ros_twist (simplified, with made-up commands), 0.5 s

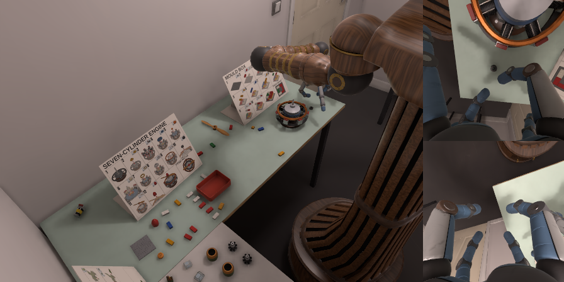R 529 -362 927, 0 -1 -100, 77 64 0, 83, tips 0 -51 178, 52 0 179, 0 51 178, -52 0 179. L 549 -175 891, -2 -1 -100, 43 90 -2, 32, tips 0 26 163, 146 0 157, 0 -26 163, -144 0 160. Base. Camera -408 982 1965, 64 -32 -70, -52 -85 -9

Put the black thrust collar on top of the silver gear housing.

right_twist: {linear: {x: 0.000, y: 0.000, z: 0.000}, angular: {x: 0.00, y: 0.00, z: 0.00}}
right_gripper: {position: 0.083}
right_thumb: {thumb_x: 0.000, thumb_y: 0.000, thumb_z: 0.000}
right_index: {index_x: 0.000, index_y: 0.000, index_z: 0.000}
right_middle: {middle_x: 0.000, middle_y: 0.000, middle_z: 0.000}
right_ring: {ring_x: 0.000, ring_y: 0.000, ring_z: 0.000}
left_twist: {linear: {x: 0.000, y: -0.006, z: -0.076}, angular: {x: 0.03, y: -0.01, z: -0.04}}
left_gripper: {position: 0.032}
left_thumb: {thumb_x: 0.000, thumb_y: 0.000, thumb_z: 0.000}
left_index: {index_x: 0.000, index_y: 0.000, index_z: 0.000}
left_middle: {middle_x: 0.000, middle_y: 0.000, middle_z: 0.000}
left_ring: {ring_x: 0.000, ring_y: 0.000, ring_z: 0.000}
cmd_vel: {linear: {x: 0.000, y: 0.000}, angular: {z: 0.000}}
